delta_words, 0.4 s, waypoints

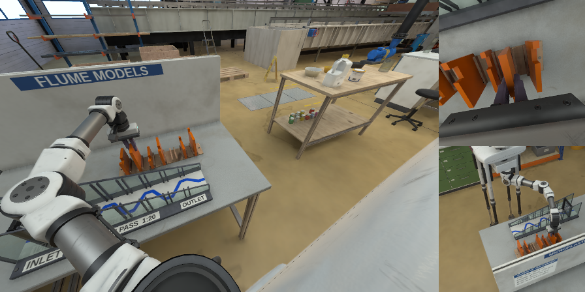R -409 473 505, 0 100 0, -91 0 -41, 11. Base. Camera 590, 0 67 74, 100 0 0

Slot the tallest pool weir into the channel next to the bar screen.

R left 3 up 96 near 8 ccw 23 close 11
